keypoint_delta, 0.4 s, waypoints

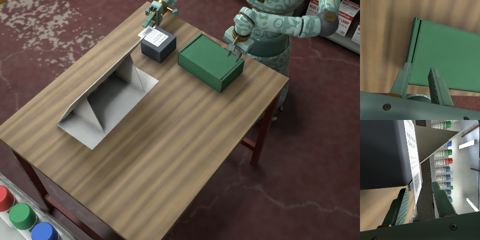R -146 1381 1392, -46 9 -88, 4 -99 -12, 40. L 219 1308 1165, -13 99 3, -74 -12 66, 30. Base. Camera 1459, 0 84 55, 100 -1 0

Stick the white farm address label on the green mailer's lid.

R503500498500500499500500499 L500500500 B500500500
